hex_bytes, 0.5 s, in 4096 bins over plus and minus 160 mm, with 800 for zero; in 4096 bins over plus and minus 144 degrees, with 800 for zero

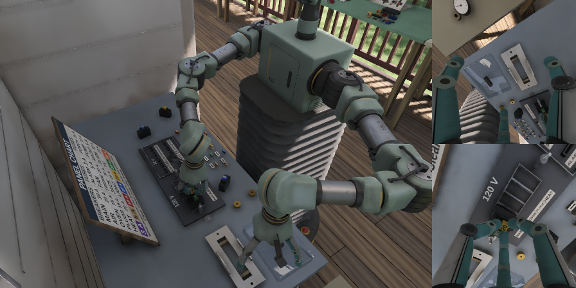R -87 814 622, -10 99 7, 83 4 55, 15, tips 0 -14 146, 14 8 146, -14 8 146. L 126 703 353, 0 100 0, -85 0 -53, 142, tips 0 82 147, 71 -41 147, -71 -41 147. Base. Camera 901, 0 69 72, 100 1 0

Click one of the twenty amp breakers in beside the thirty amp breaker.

8567D385B7D97AE7FEFF78008008008008008008008008007FC7FD7FD800800800000800800800800800800800800800800800800
